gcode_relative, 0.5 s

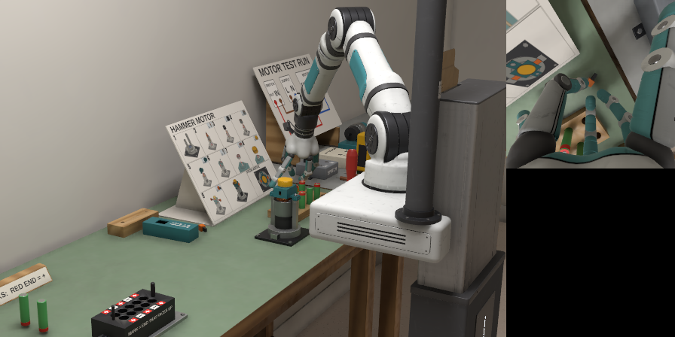R 555 -487 908, 23 -24 -94, -97 -11 -21, 21, tips 0 -18 147, 113 -37 129, 11 15 147, -11 15 146, -113 -37 129. Base. Camera -528 1589 1594, 49 -82 -27, -86 -52 0

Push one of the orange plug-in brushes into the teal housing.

G91 G1 X4.0 Y-2.5 Z-30.0 A8.3 B14.4 C-0.1 S20.9
